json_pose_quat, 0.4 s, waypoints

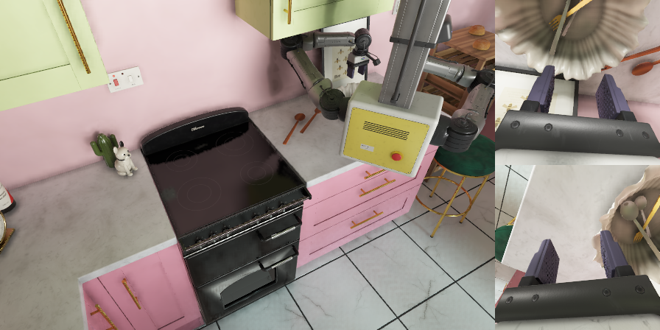R 364 18 185, -9 -1 -100, -18 98 0, 57. L 403 235 235, 0 0 -100, -83 56 0, 57. Base. Camera -1153 -58 1055, 62 38 -69, 48 -87 -5
{"right": {"position": [0.364, 0.018, 0.185], "rotation": [0.047, 0.090, -0.995, 0.002], "gripper": 0.057}, "left": {"position": [0.403, 0.235, 0.235], "rotation": [0.001, -0.468, 0.884, 0.000], "gripper": 0.057}, "base": [0.000, 0.000, 0.000]}

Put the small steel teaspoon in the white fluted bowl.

{"done": true}
